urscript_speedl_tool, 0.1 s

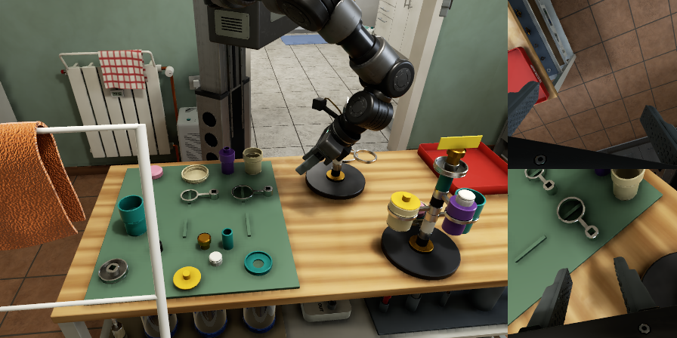R 125 509 739, -55 80 24, 40 0 92, 47. L 604 255 1227, 0 100 0, 49 0 87, 110. Base. Camera 647, 0 58 81, 100 0 0

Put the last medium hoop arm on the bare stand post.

speedl(in_tool([0.067, 0.009, 0.216, 0.32, -0.19, -0.42]), a=5) # right
rq_move(147) # right
speedl(in_tool([0.000, 0.000, 0.000, 0.00, 0.00, 0.00]), a=5) # left
rq_move(0) # left
set_base([0.000, 0.000, 0.00])
